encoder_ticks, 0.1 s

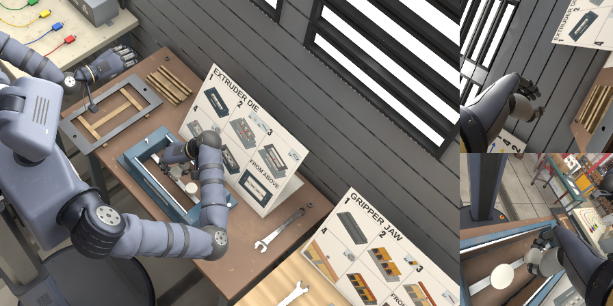R joints 50 27 -66 90 91 -83 -76, 423 -34 924, 0 -1 -100, -63 78 -1, 31, tips 14 20 124, 23 65 126, 6 66 125, -10 43 56, -22 42 51. L joints 61 78 -102 128 -47 -56 91, 518 316 1053, 79 21 -57, -60 43 -67, 20, tips 15 -29 124, 21 -64 125, 4 -64 125, -12 -65 121, -28 -66 109. Torso joints 801. Base. Camera -118 -780 2677, 36 34 -87, 76 -65 6
2614,2360,1303,3077,3080,1105,1183,31,14,20,124,23,65,126,6,66,125,-10,43,56,-22,42,51,2745,2931,882,3501,1508,1409,3088,20,15,-29,124,21,-64,125,4,-64,125,-12,-65,121,-28,-66,109,801,0,0,2048

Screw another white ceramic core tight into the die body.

2553,2426,1338,3185,2980,1249,1456,16,16,34,121,23,57,123,6,59,123,-11,42,56,-21,42,51,2745,2931,882,3501,1509,1409,3086,20,15,-29,124,21,-64,125,4,-64,125,-12,-65,121,-28,-66,109,801,0,0,2048
